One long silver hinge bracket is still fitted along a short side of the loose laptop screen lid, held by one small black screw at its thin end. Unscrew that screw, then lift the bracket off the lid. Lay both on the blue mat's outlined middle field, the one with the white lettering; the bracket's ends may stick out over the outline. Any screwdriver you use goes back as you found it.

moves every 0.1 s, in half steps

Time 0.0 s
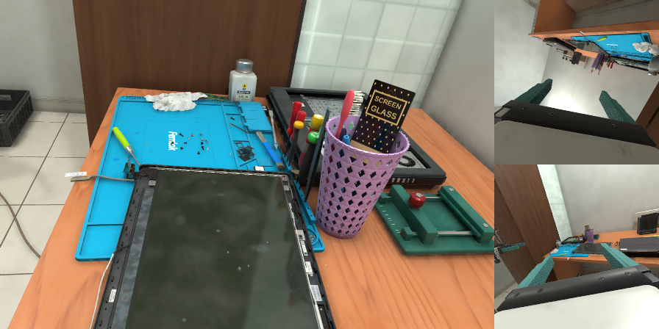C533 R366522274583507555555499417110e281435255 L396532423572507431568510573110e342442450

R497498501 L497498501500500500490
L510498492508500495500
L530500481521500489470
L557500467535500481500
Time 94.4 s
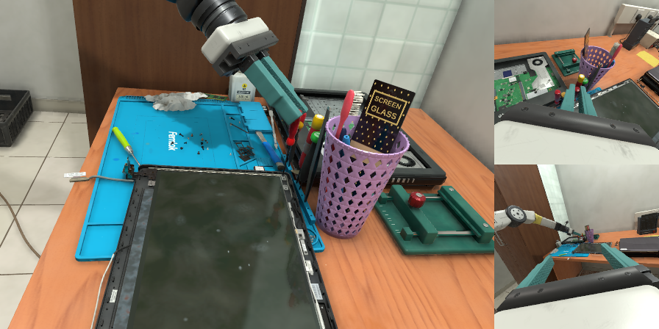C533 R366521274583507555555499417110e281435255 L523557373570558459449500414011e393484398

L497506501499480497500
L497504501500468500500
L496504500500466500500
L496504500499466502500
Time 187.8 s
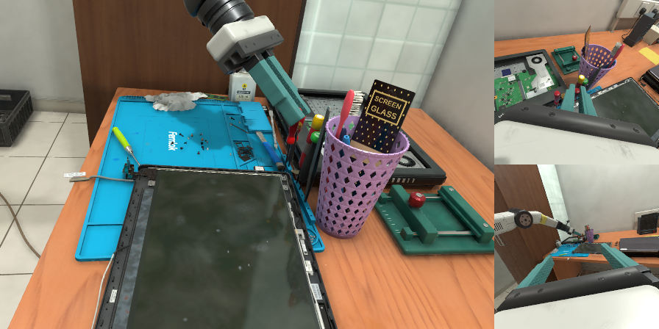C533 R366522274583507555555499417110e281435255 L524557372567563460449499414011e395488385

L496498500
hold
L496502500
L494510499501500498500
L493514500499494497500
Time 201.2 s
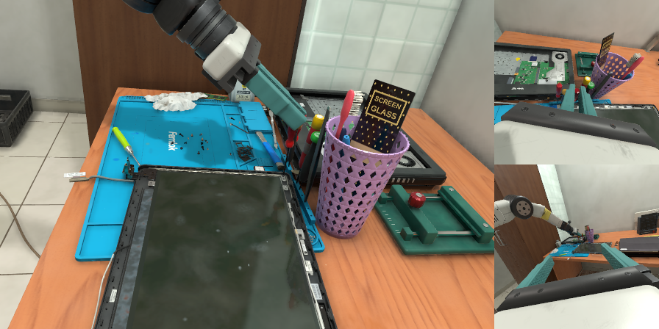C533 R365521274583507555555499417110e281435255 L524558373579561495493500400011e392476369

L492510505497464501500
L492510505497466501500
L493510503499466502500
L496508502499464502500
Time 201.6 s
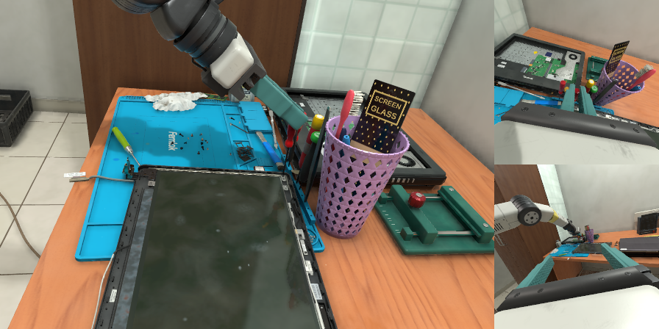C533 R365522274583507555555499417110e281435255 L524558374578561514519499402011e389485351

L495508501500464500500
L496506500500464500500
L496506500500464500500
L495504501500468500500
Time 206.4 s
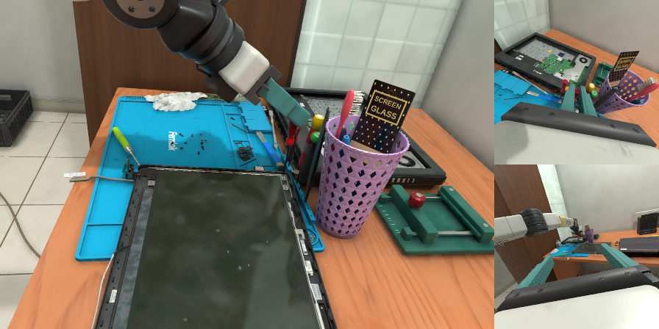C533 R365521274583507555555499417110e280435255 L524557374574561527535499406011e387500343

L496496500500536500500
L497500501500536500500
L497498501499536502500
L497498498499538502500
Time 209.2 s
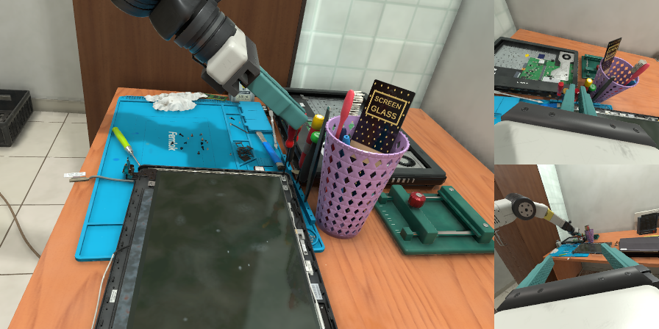C533 R365521274583507555555499417110e280435255 L524558373580560505506499400011e391478362

L493510503499466502500
L495510504499466502500
L495508501500466500500
L495508501500464500500
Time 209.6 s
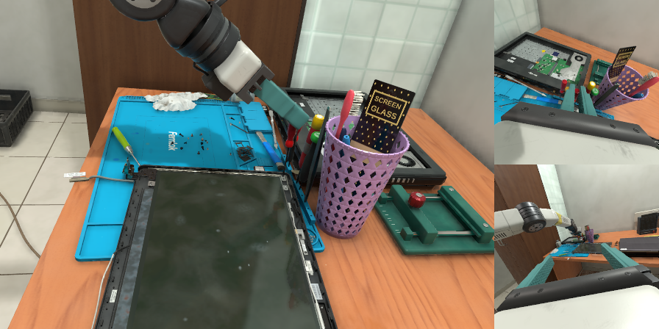C533 R365522274583507555555500417110e281435255 L524558374576561524531499405011e388494345

L495508501500464500500
L496506500500466500500
L496500500500476500500
L495492501
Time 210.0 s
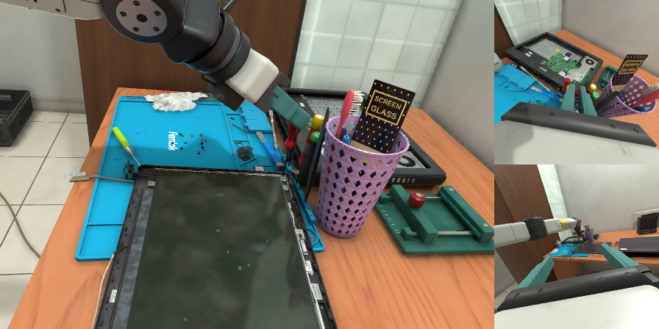C533 R365522274583507555555499417110e280435255 L524558374569561540550500413011e389506348

L496488500498512499500
L498488499498530499500
L498494499500536500500e493446484
L497496501500536500500e503436511
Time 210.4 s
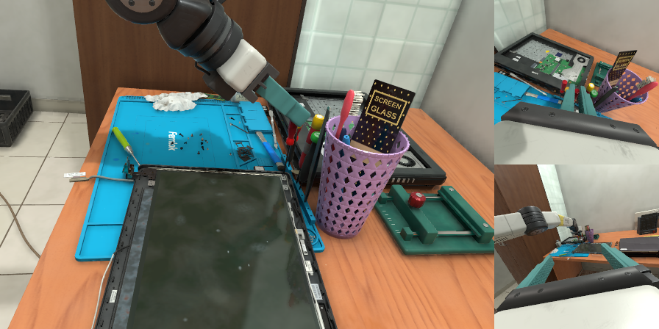C533 R365521274583507555555499417110e280435255 L524557373576561524531499405011e387498343

L496498500500536500500
L495500501500536500500
L495498497502536501500
L496496495502538501500
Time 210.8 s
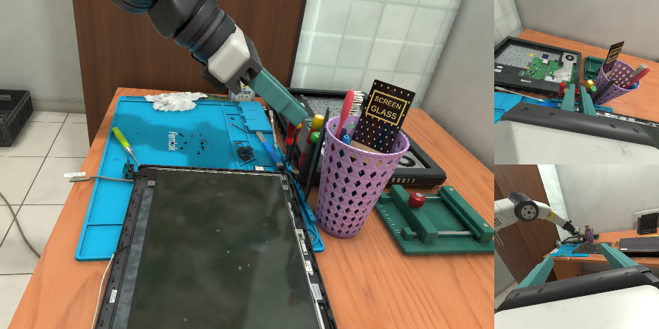C533 R365521274583507555555499417110e280435255 L524557373579561504506499400011e390480356

L498496496499538502500
L499496497499540502500
L497500493500550500500
L494500494499556497500
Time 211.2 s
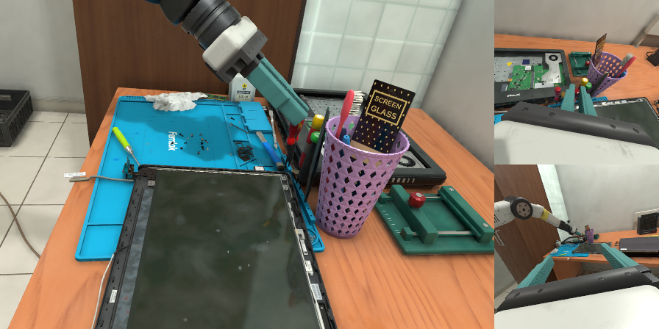C533 R365522274583507555555499417110e280435255 L524556372576561478473499404011e393477372

L494498499498548499500
L492500498500536500500
L494500499500526500500
L495500497500516500500
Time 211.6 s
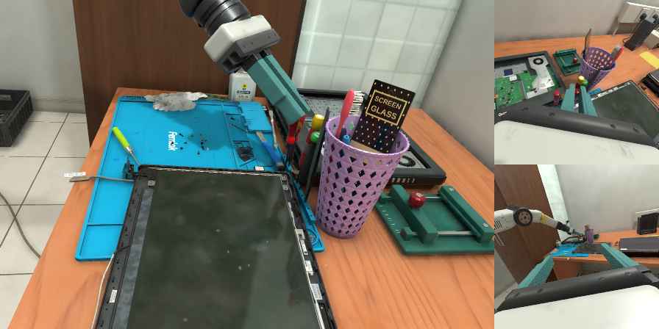C533 R366522274583507555555499417110e280435255 L524556372569561460451499413011e395485383

L496500500
L497498498500502500500
hold
hold
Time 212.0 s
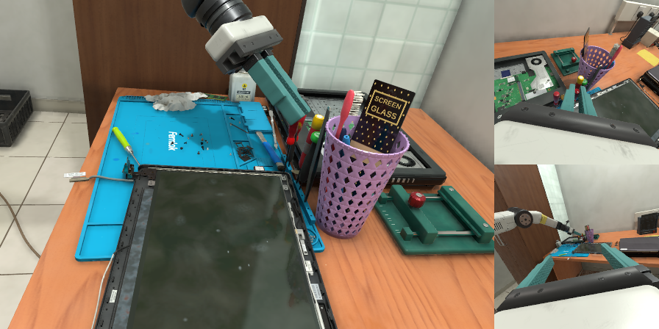C533 R366522274583507555555499417110e280435255 L524556372568561459449499414011e395487384

L495500501
L495504501
L496508502
L497510501500498500500
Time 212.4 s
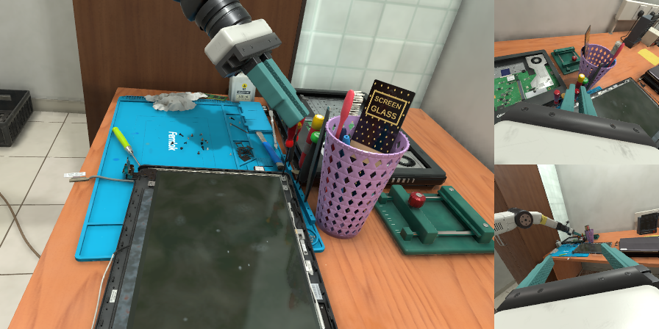C533 R365521274583507555555499417110e280435255 L524558372568561459449499414011e395488385

L497506501500484500500e499488471
L497506501500472500500
L497506501500466500500
L496508500500464500500
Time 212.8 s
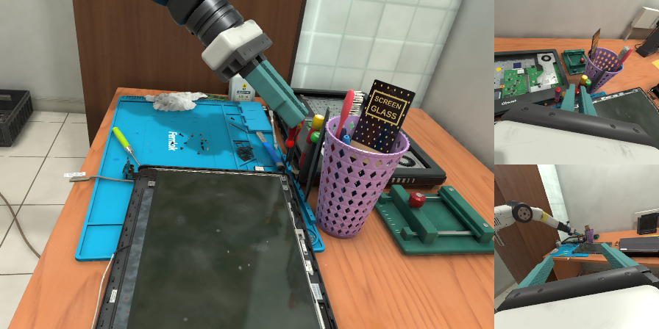C533 R365521274583507555555499417110e280435255 L524558373575560474468499405011e394481377

L496508500500464500500
L495508501499466502500
L495508501499466502500
L495510501499464502500
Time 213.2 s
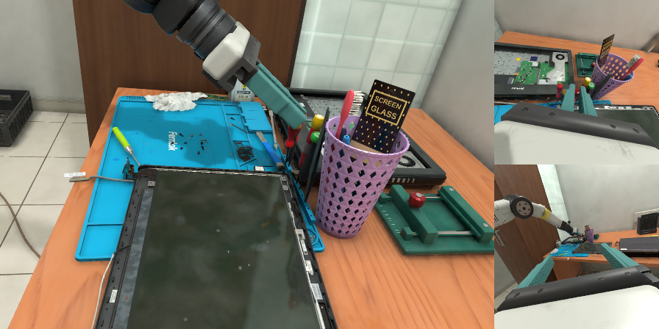C533 R365521274583507555555499417110e281435255 L524558373580560495494500400011e392476368

L493510503499466502500
L493512503499466502500
L495510504499466502500e483586401
L495510501500466500500e482600414
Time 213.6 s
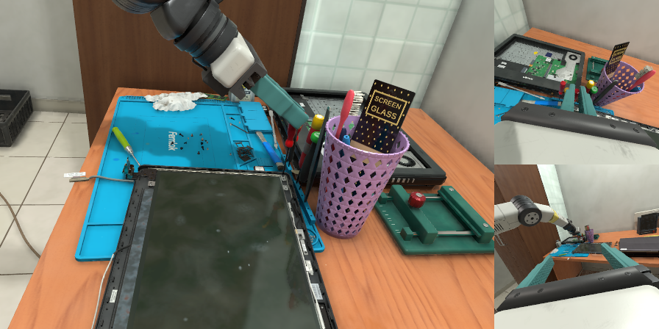C533 R365522274583507555555500417110e281435255 L524558374578561514519499402011e389485351

L495508501500466500500
L496508500500464500500
L496506500500464500500
L494506499501466498500
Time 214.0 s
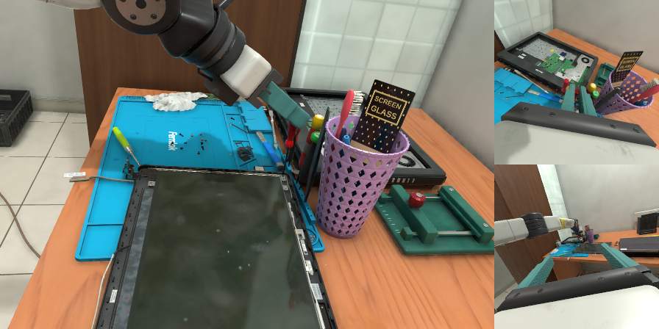C533 R365522274583507555555499417110e280435255 L524558374571561535544500410011e387503344

L494500499501476498500
L495492501498492499500
L498488499497512501500
L500488500497530501500
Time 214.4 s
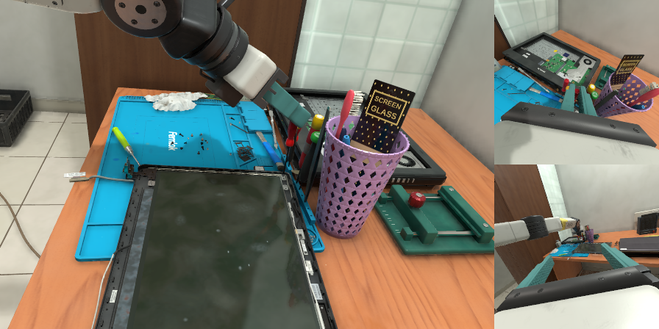C533 R365522274583507555555499417110e280435255 L524557373572561534544499410011e388505345

L498492499500536500500
L496498502500536500500e501436505
L496500500500534500500e509430531
L495500501500534500500e516424559
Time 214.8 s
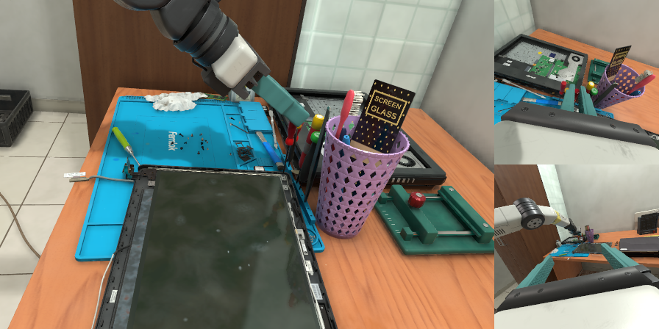C533 R365521274583507555555499417110e280435255 L524557374578560514519499402011e388490346

L495496497500536500500
L496496495502538501500
L496496495502538501500
L498498496499540502500e515492572
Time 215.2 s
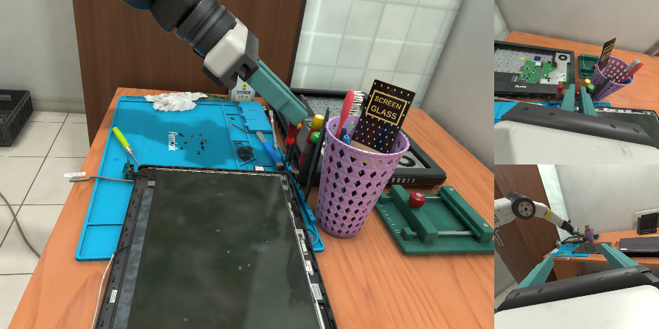C533 R365521274583507555555499417110e280435255 L524556373579561494492499400011e391477362

L498498496500548500500
L498498496500554500500
L495500497500550500500
L492502498500540500500
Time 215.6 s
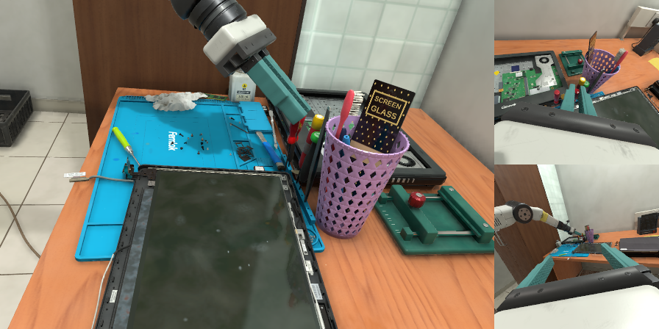C533 R366521274583507555555499417110e280435255 L524556372572561467458500409011e394481378

L494500499500526500500
L494500499500516500500
L494500499500508500500
hold
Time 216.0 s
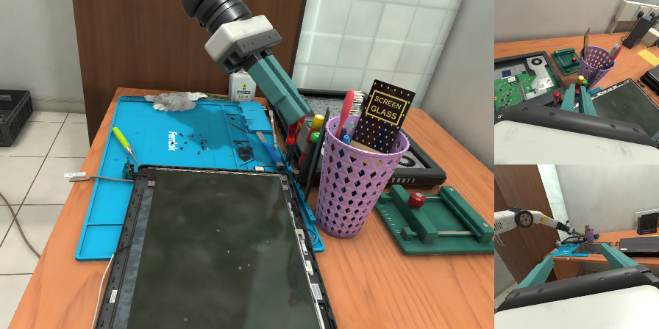C533 R366522274583507555555499417110e280435255 L524556372568561459449499414011e395487383

L496498500
hold
L496500500
L496508500
L497512501500496500500
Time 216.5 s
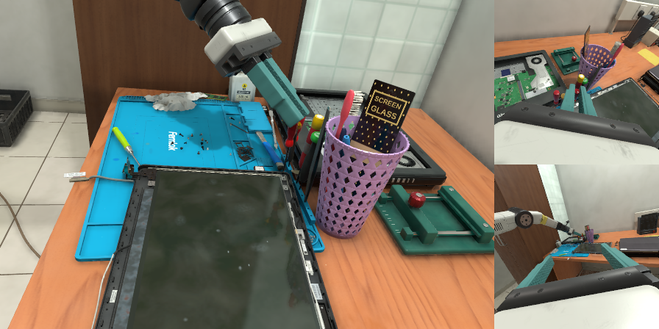C533 R366521274583507555555499417110e280435255 L524558372568561459449499414011e395488383

L498508503498484499500
L497506501500472500500
L497506501500466500500
L496506500500464500500
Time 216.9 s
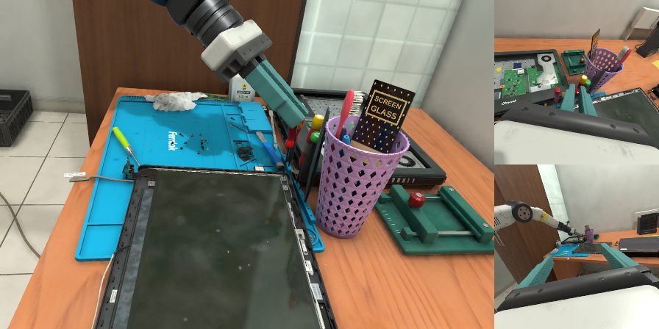C533 R365521274583507555555499417110e280435255 L524558372576560474468500405011e394480377

L495508501500464500500
L496508502499466502500
L495508501499466502500
L493510503499464502500e493516438
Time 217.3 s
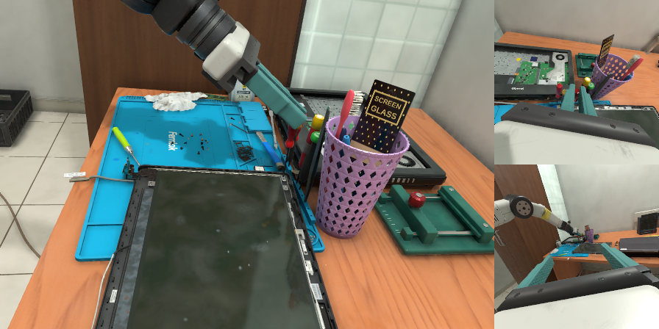C533 R365521274583507555555499417110e280435255 L524558373580560495494500400011e392476368

L493510503499466502500e491534422
L493510503499468502500e488556411
L495510504499466502500
L493510503500466500500
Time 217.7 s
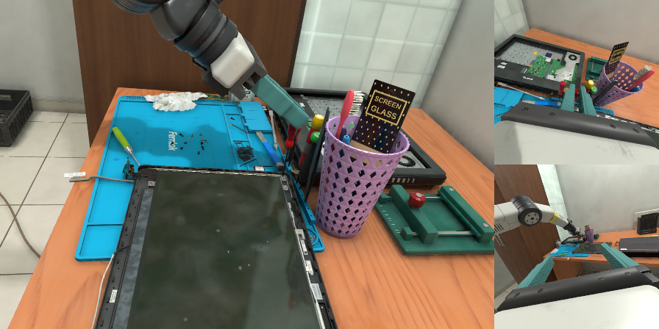C533 R365522274583507555555499417110e281435255 L524558374578561515519499402011e389486350

L495508501500466500500
L495508501500464500500
L495506501500464500500
L496506500500466500500
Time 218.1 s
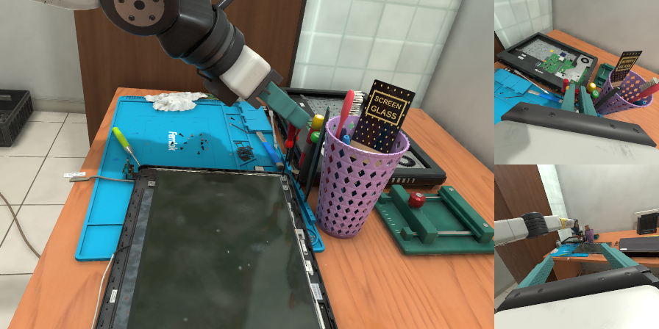C533 R365522274583507555555500417110e280435255 L524557374572560535544500410011e387503343

L495500501500476500500
L495492501
L497488501498512499500
L499488502498530499500
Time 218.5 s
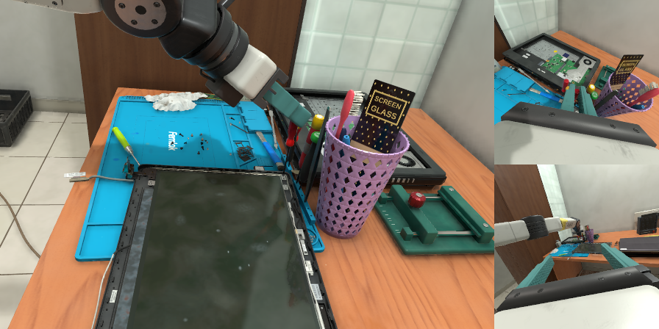C533 R365522274583507555555499417110e280435255 L524556373572560534543500410011e388505345

L496492500498536499500
L496496500500534500500e504434509
L497500498502534501500e510432537
L496500502500536500500e516426561
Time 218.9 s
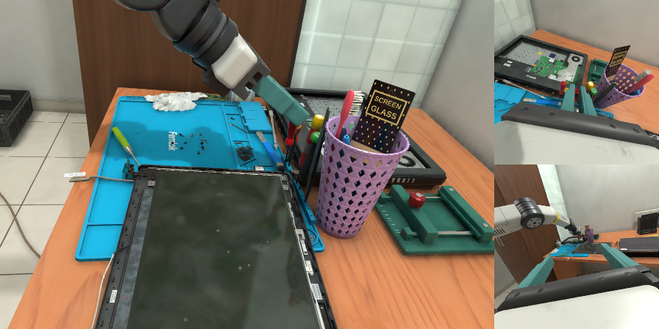C533 R365522274583507555555499417110e280435255 L524557373579560515519499402011e388489346

L498498499499536502500e518430581
L498498496501536503500e518448590
L496496495500536500500e514468581
L496496495500538500500
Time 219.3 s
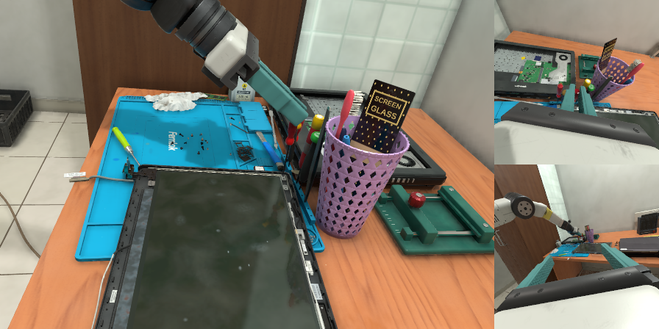C533 R365521274583507555555499417110e280435255 L524556373579560494493499400011e391476364

L496496495500548500500
L496498495500556500500
L496498500498550499500
L494502499500540500500
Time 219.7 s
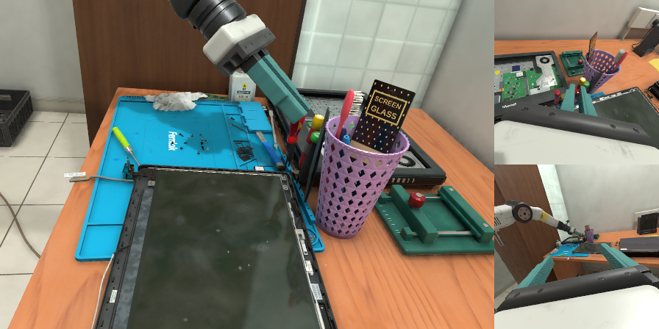C533 R366521274583507555555499417110e280435255 L524556372573560467459499409011e394480378

L494500499500528500500
L492502498500518500500
hold
hold
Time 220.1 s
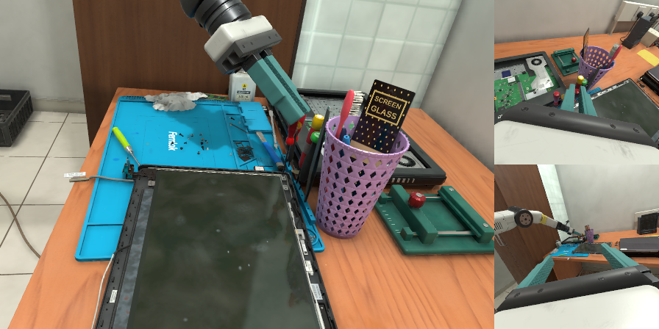C533 R366522274583507555555499417110e280435255 L524556372568560459449500414011e395487384

hold
L497506501
L496514502498498499500
L498510503498486499500
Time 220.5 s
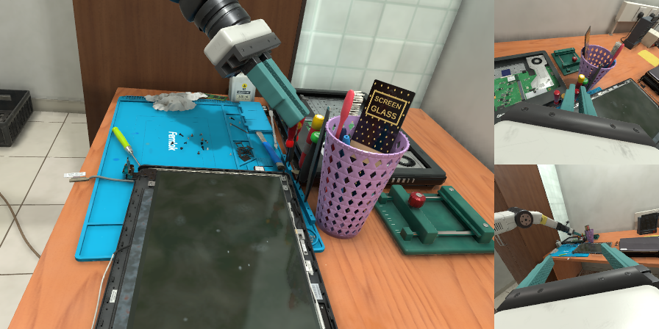C533 R365521274583507555555499417110e280435255 L524557372570559460451499413011e395487384

L497506501500472500500
L498506499502466501500
L496506500500464500500
L495506501500464500500
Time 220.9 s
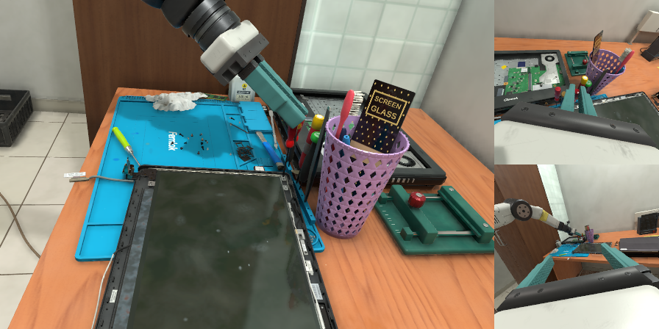C533 R365522274583507555555499417110e280435255 L524557372578559479474500403011e393478376

L496508502499464502500
L495508501499464502500
L493510503499466502500
L492510505497468501500
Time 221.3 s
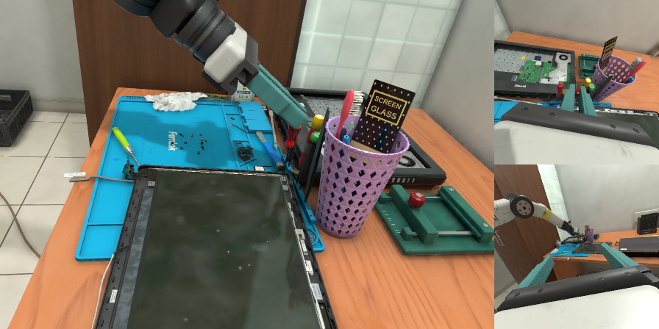C533 R365521274583507555555499417110e280435255 L524557373580560500500500400011e391476366

L492510505497468501500
L493510503499468502500
L495510501502468501500
L495508501500468500500
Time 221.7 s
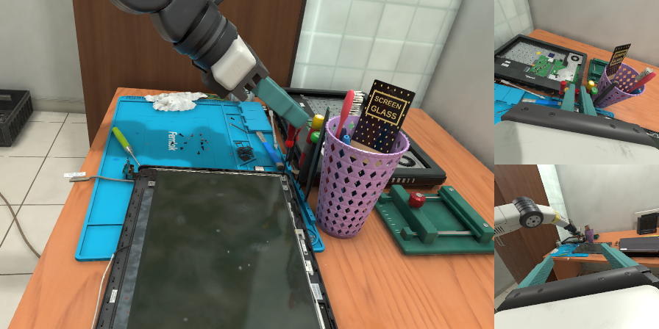C533 R365522274583507555555500417110e281435255 L524557374578560518523499403011e388488348

L495508501500466500500
L495506501500464500500
L496506500500464500500
L496504500500470500500
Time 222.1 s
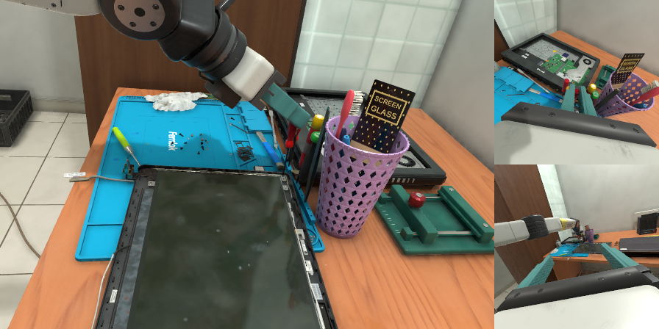C533 R365522274583507555555499417110e280435255 L524557374570560538548500412011e388505345

L495494501
L496488500498504499500
L498488499498524499500
L497492501498534499500e489456472
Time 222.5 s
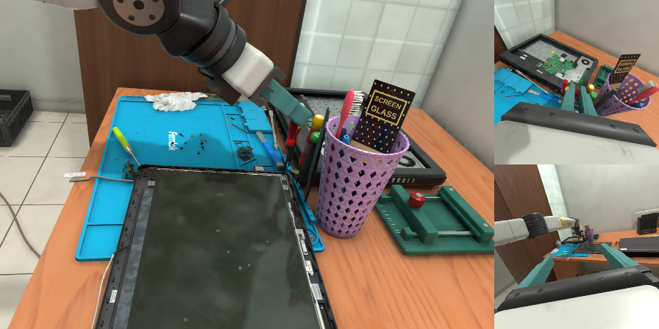C533 R365522274583507555555499417110e280435255 L524556373573560532540499408011e387503343

L497496501500534500500e497446493
L496496502500534500500e507434519
L496498502500534500500e512426542
L497498498502534501500e517428564
